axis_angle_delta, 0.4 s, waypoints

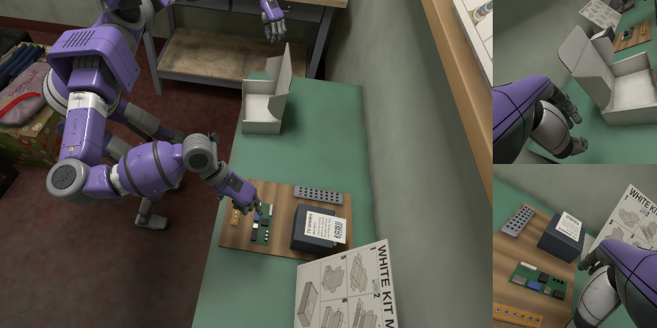R 502 -422 905, 0 -1 -100, 97 -23 0, 71, tips 15 -12 123, 15 104 124, 6 44 74, -10 40 66. L 522 304 947, 12 -17 -98, -59 78 -21, 21, tips 15 -29 124, 21 -64 125, 4 -65 125, -12 -65 122. Base. Camera 532 -837 1674, -3 58 -81, 99 13 5

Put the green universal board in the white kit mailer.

right position: 0.0 -0.1 0.0; rotation: 0.89 -0.41 0.16 0.1; gripper: 7.1; thumb: 0.0 0.0 0.0; index: 0.0 0.2 0.0; middle: 0.0 0.0 0.0; ring: 0.0 0.0 0.0
left position: 0.0 -0.1 0.0; rotation: 0.98 0.09 0.18 0.1; gripper: 2.1; thumb: 0.0 0.0 0.0; middle: 0.0 -0.1 0.0; ring: 0.0 0.0 0.0
base: -0.9 -5.7 6.8
